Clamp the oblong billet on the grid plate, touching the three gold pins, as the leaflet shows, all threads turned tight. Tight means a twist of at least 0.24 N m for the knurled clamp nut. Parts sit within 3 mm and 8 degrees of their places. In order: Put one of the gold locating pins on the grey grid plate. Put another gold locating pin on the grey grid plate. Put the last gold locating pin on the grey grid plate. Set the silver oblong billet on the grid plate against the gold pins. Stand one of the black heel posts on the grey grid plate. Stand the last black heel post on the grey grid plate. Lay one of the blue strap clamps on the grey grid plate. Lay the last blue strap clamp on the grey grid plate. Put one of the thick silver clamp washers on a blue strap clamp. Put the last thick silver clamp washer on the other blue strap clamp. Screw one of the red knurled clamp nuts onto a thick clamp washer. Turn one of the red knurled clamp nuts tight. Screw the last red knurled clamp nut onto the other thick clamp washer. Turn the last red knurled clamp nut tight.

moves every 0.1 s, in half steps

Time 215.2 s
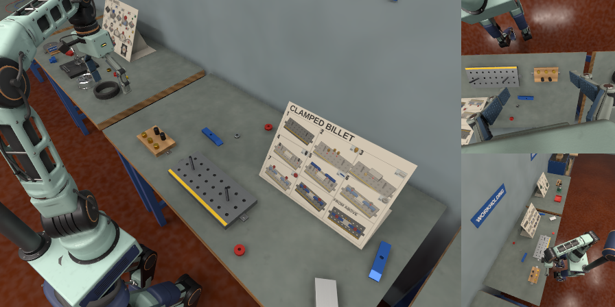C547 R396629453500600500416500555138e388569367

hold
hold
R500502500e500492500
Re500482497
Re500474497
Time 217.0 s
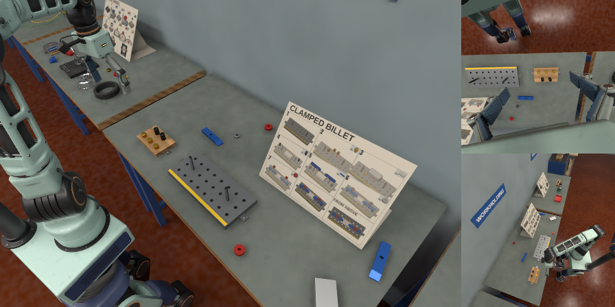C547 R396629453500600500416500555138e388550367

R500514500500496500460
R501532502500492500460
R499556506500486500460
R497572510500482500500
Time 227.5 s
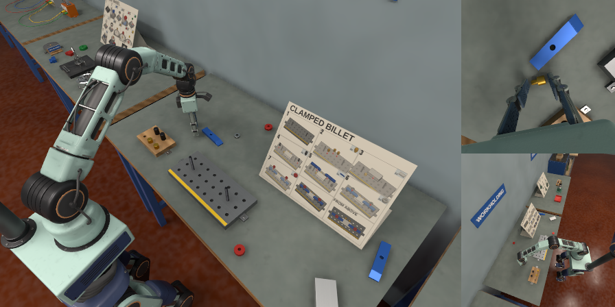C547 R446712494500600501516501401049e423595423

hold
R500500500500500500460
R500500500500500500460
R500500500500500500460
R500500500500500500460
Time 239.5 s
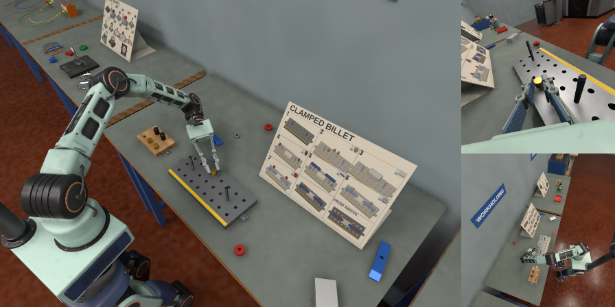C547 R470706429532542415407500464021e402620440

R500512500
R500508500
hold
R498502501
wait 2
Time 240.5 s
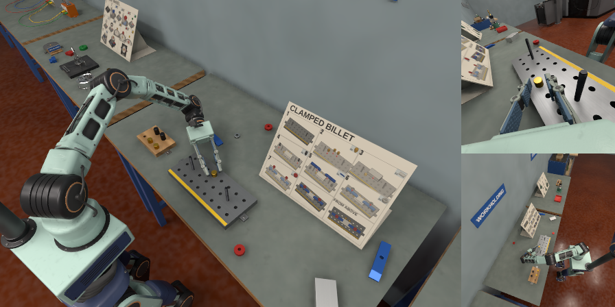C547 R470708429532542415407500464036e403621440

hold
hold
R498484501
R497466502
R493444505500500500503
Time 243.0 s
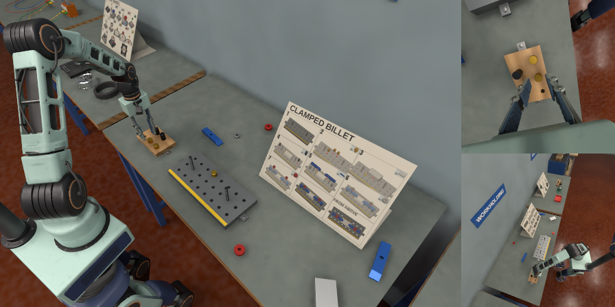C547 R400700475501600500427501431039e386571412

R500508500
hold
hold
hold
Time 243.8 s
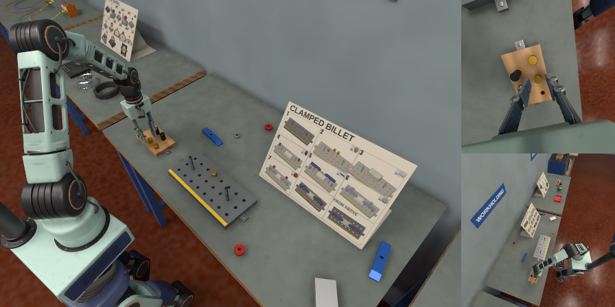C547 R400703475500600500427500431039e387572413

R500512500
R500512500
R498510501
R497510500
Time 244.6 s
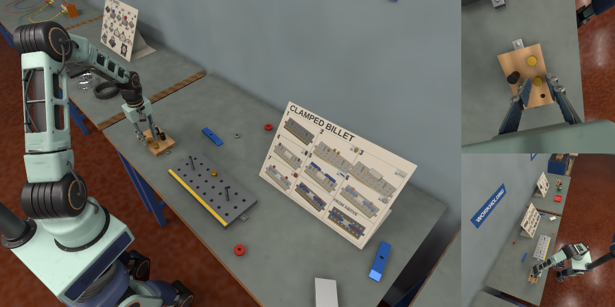C547 R400707475500600500427500431039e388574415

R500500500501500502461
hold
hold
hold
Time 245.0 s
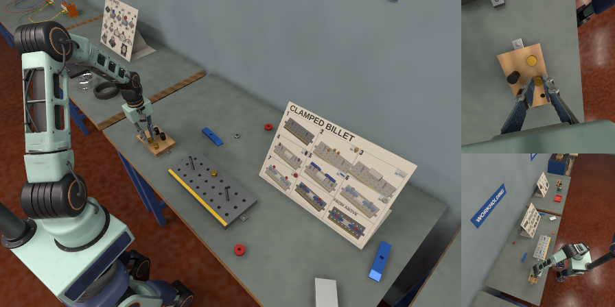C547 R400707475500600501427500431021e388574415

hold
hold
hold
hold
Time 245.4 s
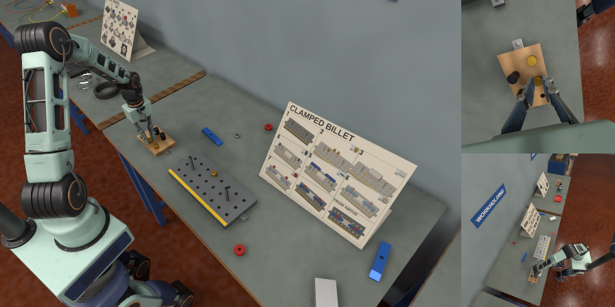C547 R400707475500600501427500431021e388574415

R500478500
R503456498
R518444484
R537444466
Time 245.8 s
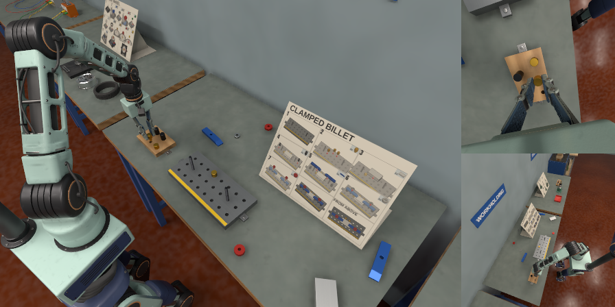C547 R403698473500600501427501431021e388569410

R557446452
R567448442
R573452438499500498500e518466446
R577456435
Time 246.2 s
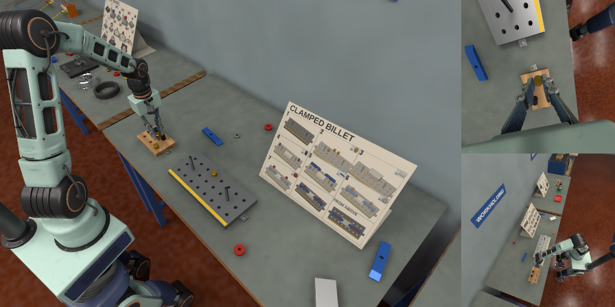C547 R417687460500600502427501431021e393561398

R575458436
R577458435
R577458435
R577460435
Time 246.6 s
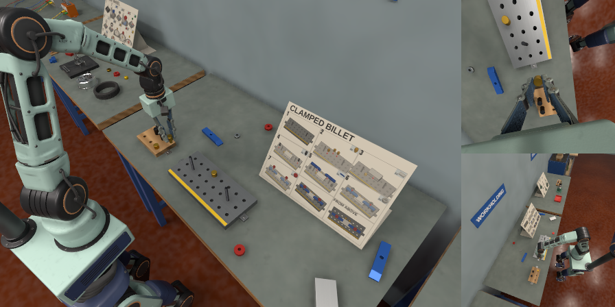C547 R434678446500600502427501431021e398555386

R577466435
R578476434
R577500435
R570530440
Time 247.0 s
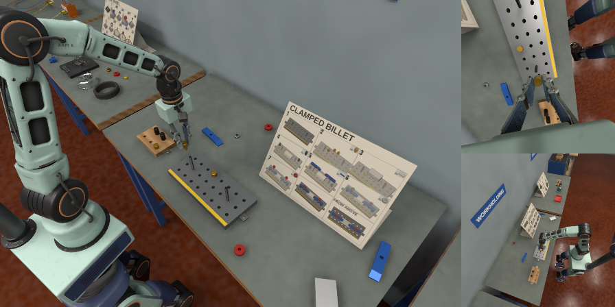C547 R451676432500600501427501431021e402553379

R553566454
R536588472
R518592484e534530554
R507580495
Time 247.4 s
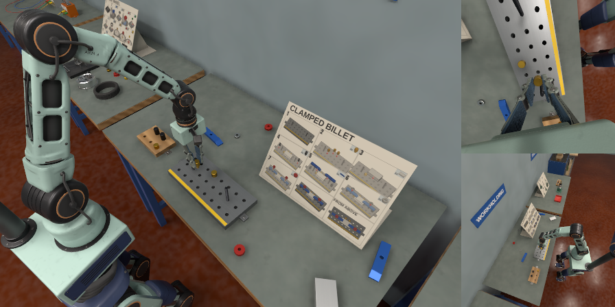C547 R458694426500600500427500431021e410558388

R499562498
R500544500
R500520500
hold
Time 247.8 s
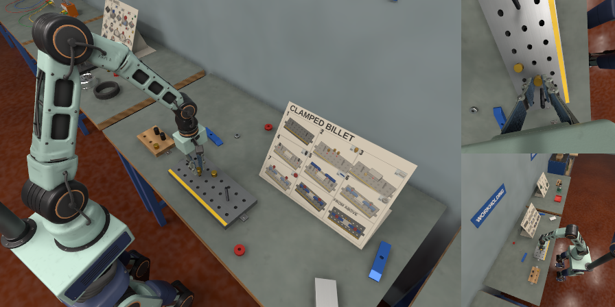C547 R458702426500600501427501431021e414562394

hold
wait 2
R500502500
R500504500500500503500
R501506502
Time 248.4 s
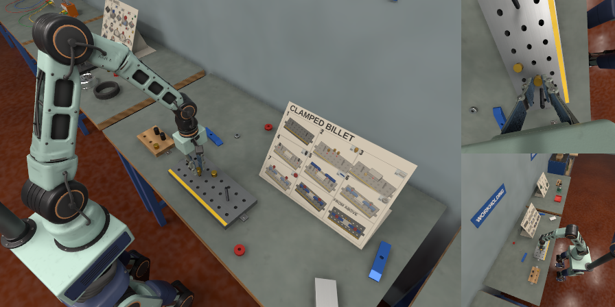C547 R457702426500600501427500431021e415563394

R501506502
R500506500
R500506500
R500508500
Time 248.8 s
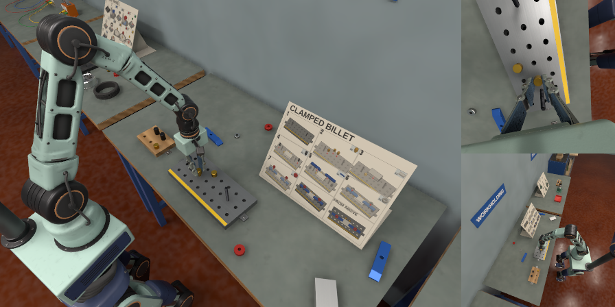C547 R458703426499600501427500431021e416563395

R500510500
R500510500
R500510500
R498510501
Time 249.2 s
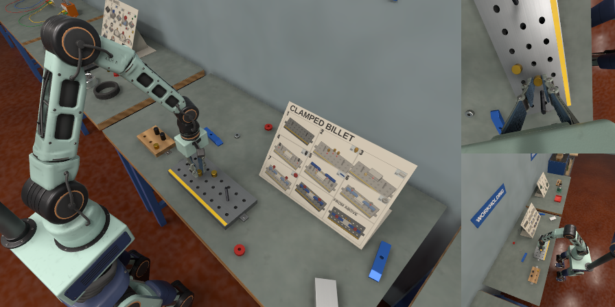C547 R458705426499600501427500431021e417565396

R498510501
R500506500
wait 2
R500500500
hold
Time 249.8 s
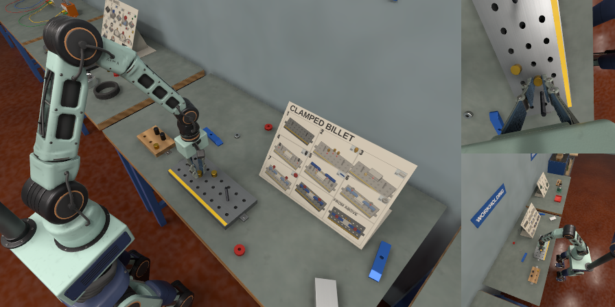C547 R457707426499600501427500431021e417565396

hold
hold
R500500500500500500515
hold
hold
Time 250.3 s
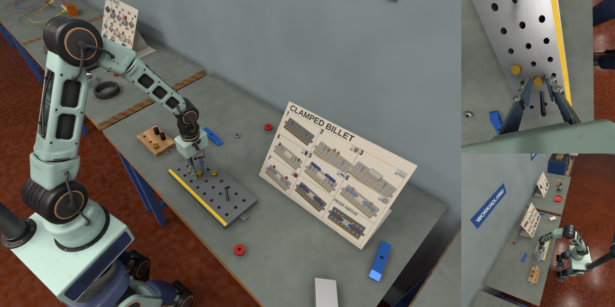C547 R457707426499600501427500431036e417565396

hold
hold
hold
R500480500
R500458500
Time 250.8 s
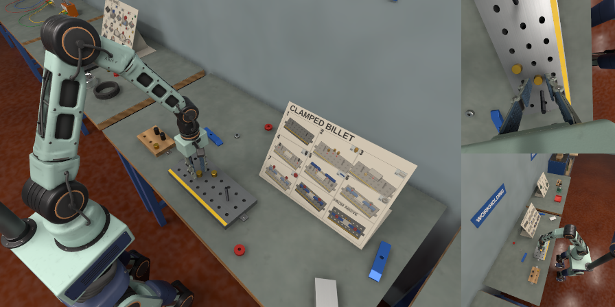C547 R458704426499600501427500431036e416564395

R497438502
R492428506500500500503
R482422516
R467422526
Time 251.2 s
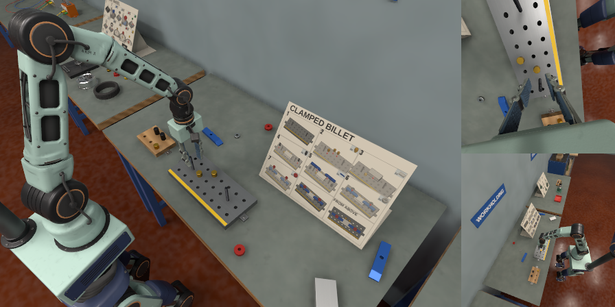C547 R455688429500600501427501431039e409558387

R450438540
R435460554
R425484561
R422502563
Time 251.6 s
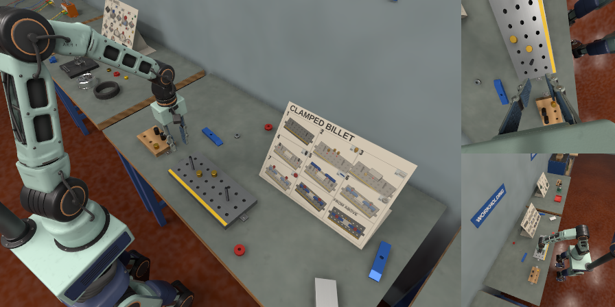C547 R440681440500600501427500431039e401555384

R422516563
R425522561500500500500
R424524559e475516540
R426526558e471518543
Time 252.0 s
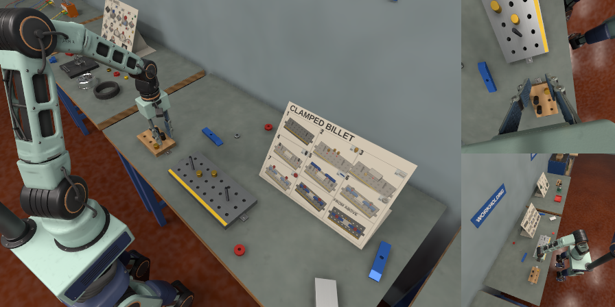C547 R424685453500600500427500431039e396558392

R429534558
R434542555
R447550543
R460552531
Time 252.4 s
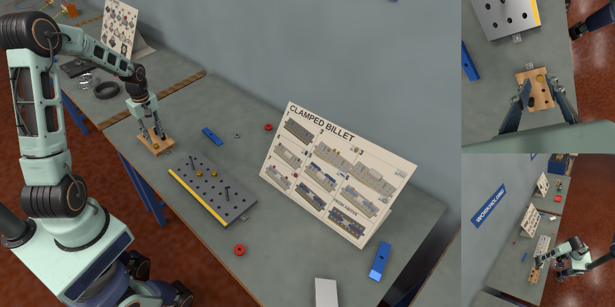C547 R410695464500600500427500431039e392563403

R480546517
R491536509
R498520501
R500506500
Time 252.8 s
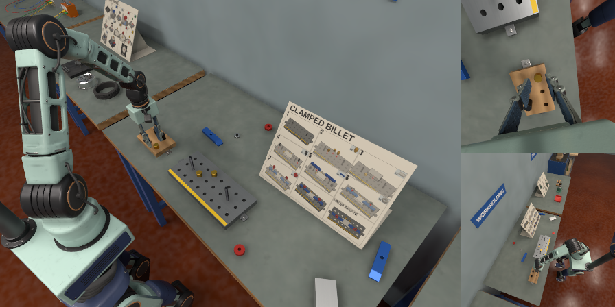C547 R409701466500600500427500431039e391567408

hold
R500500500
hold
R500506500
R500510500
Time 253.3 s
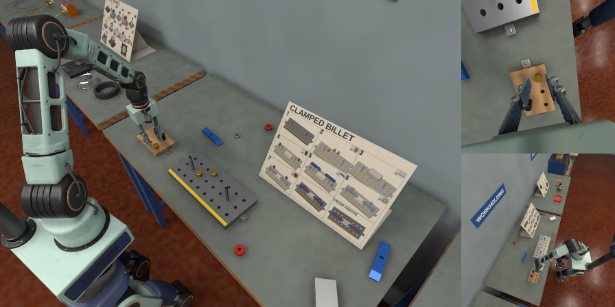C547 R408702466500600501427500431039e392568408

R500512500
R500510500
R500510500
R500512500
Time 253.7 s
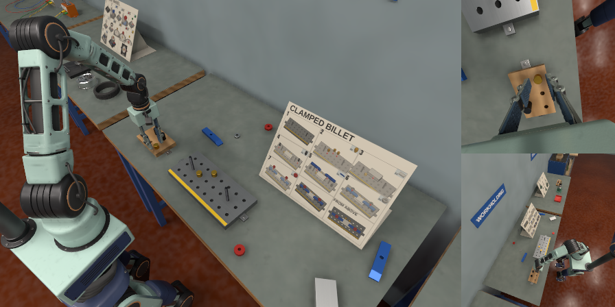C547 R408704466500600501427500431039e392569410

R500512500
R500512500
R500510500
hold
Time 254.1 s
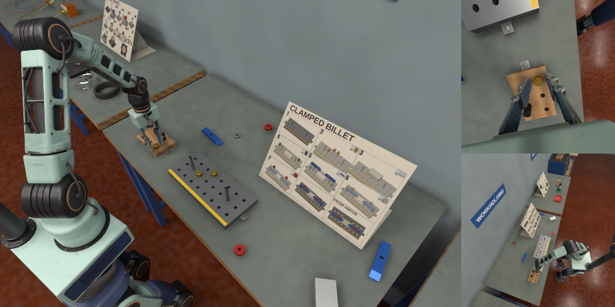C547 R408707466500600500427500431039e392570411

hold
R500500500500500500461
hold
hold
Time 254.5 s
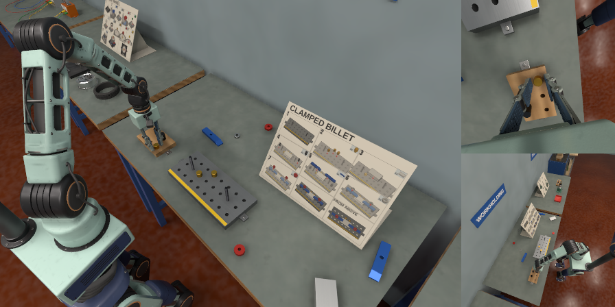C547 R408707466500600500427500431026e392570411

hold
hold
hold
hold
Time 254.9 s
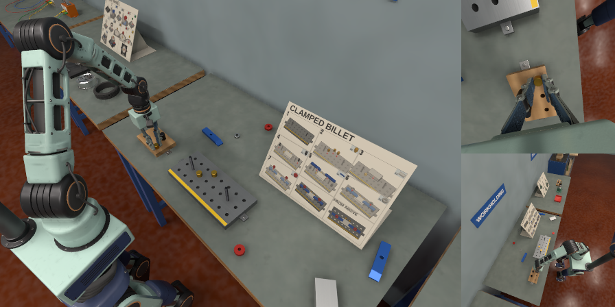C547 R408707466500600500427500431021e392570411

hold
R500480500
R503460500
R517446493
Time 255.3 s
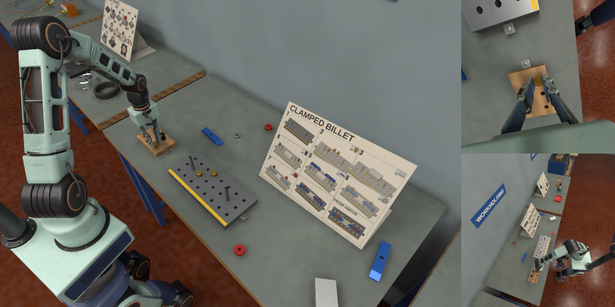C547 R409703466500600501427500431021e392568409

R537442486
R564452476
R585466471
R596480466
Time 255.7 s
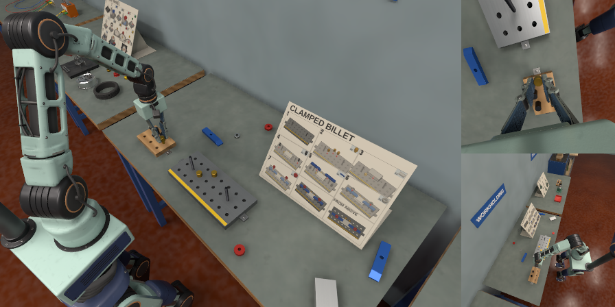C547 R421693461500600501427500431021e397563401

R596488466e531498488
R598492465
R596496463
R597496460
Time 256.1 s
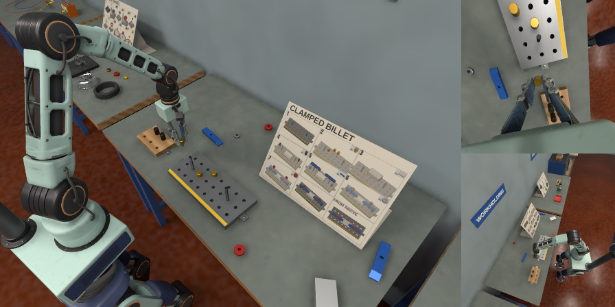C547 R440691454499600501427500431021e405563399

R593496458
R590496450
R585496444
R578496434
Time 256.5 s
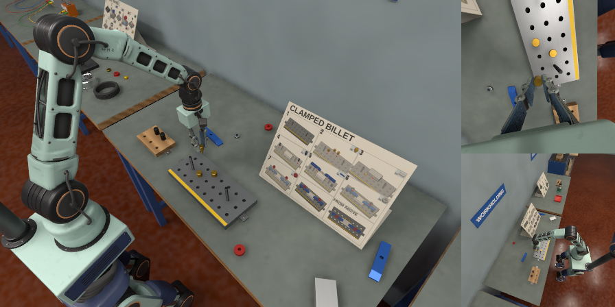C547 R462690443499600501427500431021e414564396

R569496424
R556502416
R548512412e519494479
R536532430e523504494
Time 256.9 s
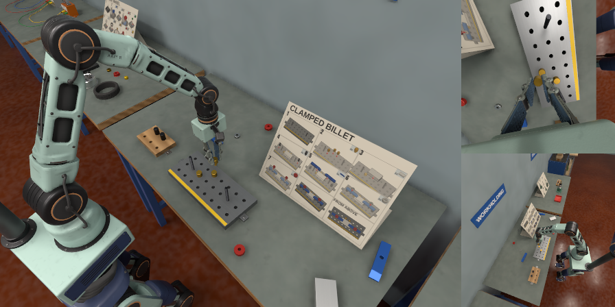C547 R475691425500600501427500431021e420563390

R521548453
R511550475
R505538489
R500522497
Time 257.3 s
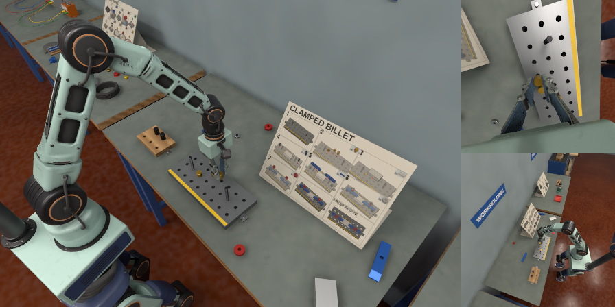C547 R479700418500600500427500431021e426566391

hold
hold
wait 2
R500502500
R500504500
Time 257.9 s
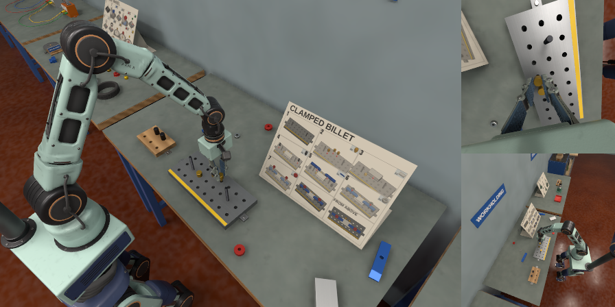C547 R479701418500600500427500431021e426566391

R500506500
R500504500
R500504500
R500508500
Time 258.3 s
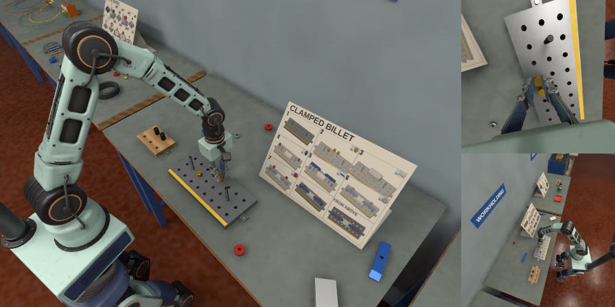C547 R479703418500600500427500431021e427567392

R500510500
R500510500
R500510500
R500512500
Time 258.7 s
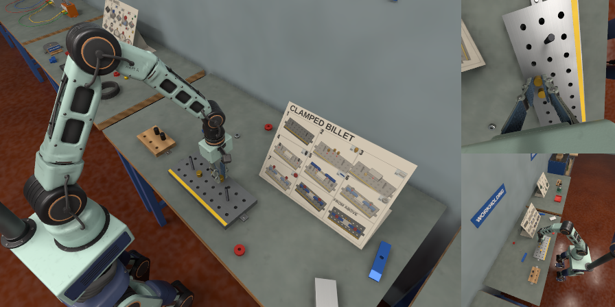C547 R479705418500600500427500431021e428568393

R500512500
R498508501
hold
hold
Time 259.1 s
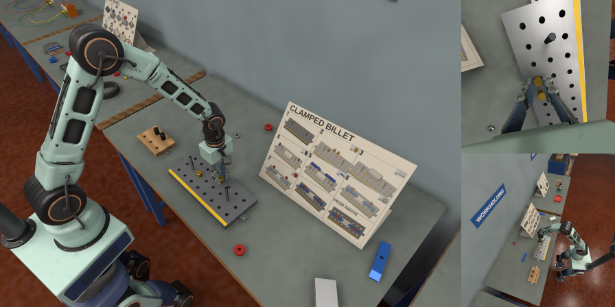C547 R479706418500600500427500431021e429569393

R500502500500500500515
hold
hold
hold
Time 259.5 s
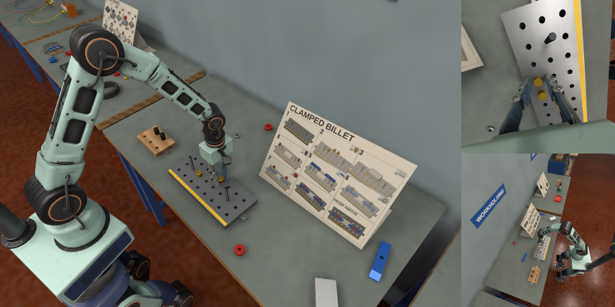C547 R479707418500600500427500431036e429569393

hold
hold
R500474500
R500450500
R500438500
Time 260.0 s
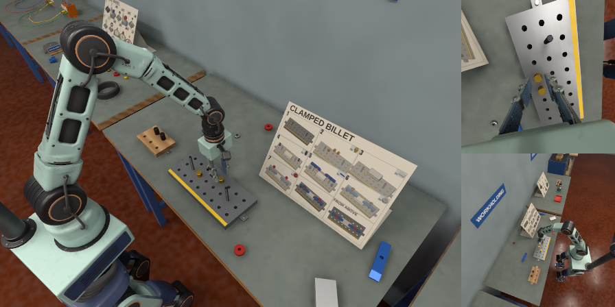C547 R478700418500600501427501431036e426566391

R500440500
R500440500
R500440500
R501442502
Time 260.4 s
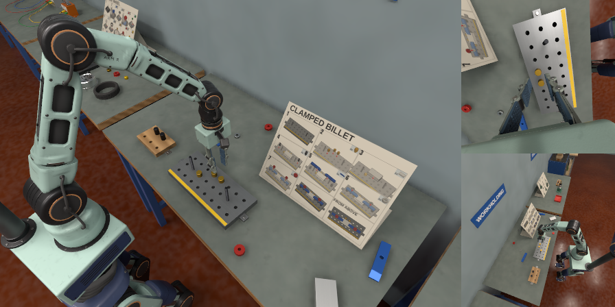C547 R478686418500600501427501431036e420561386

R500446500
R500466500
R500488500
hold
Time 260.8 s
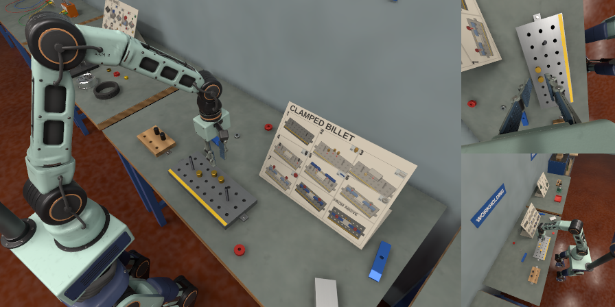C547 R478680418500600500427500431036e417558383

hold
hold
B501497498
B502492495
B504486491
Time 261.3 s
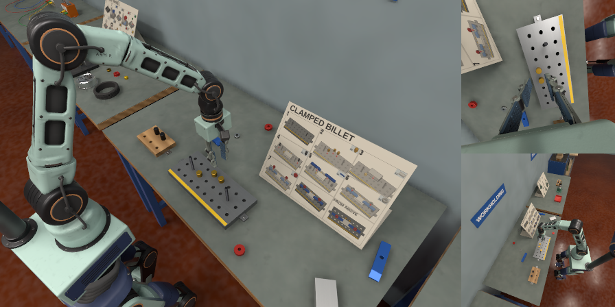C547 R480680417500600500427500432036e419558382

B505481487
B507476484
B508472482
B508469479
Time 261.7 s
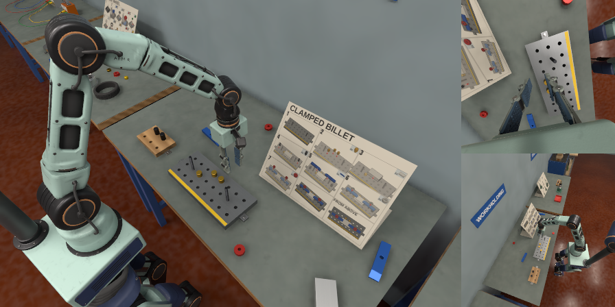C547 R493680409500600500424500435036e430558377

B509466477
B509465476
B510464476
B510464476
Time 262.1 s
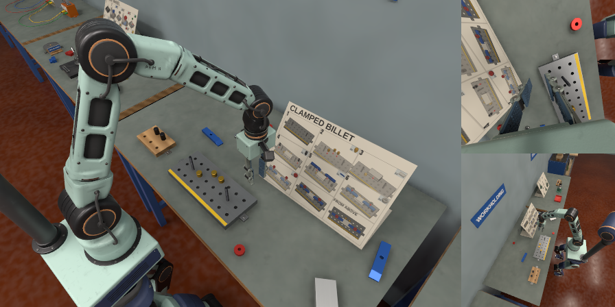C547 R512680396500600500419500441036e447558368

B509465477
B508467479
B508471481
B507475483
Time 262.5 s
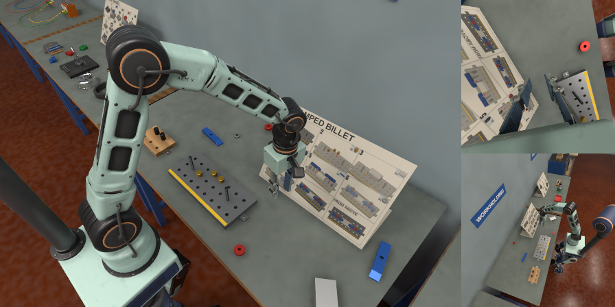C547 R530680382500600501416500446036e463559359

B506479485
B505484489
B503489493
B501495497
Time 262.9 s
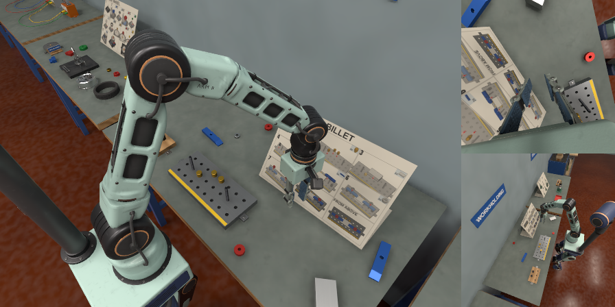C547 R538681375500600501414500449036e471559354

hold
hold
hold
hold
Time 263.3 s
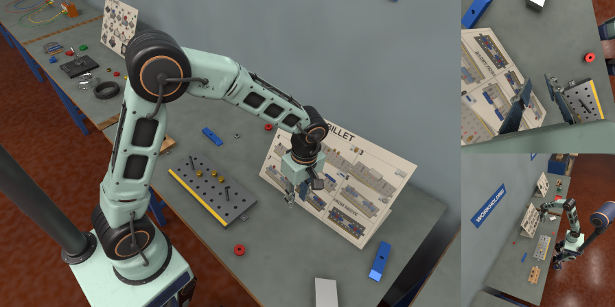C547 R538681375500600500414500449036e471559354

R504504485500506500540
R508508470500512500500
R513514449500520500500
R516518437500526500500
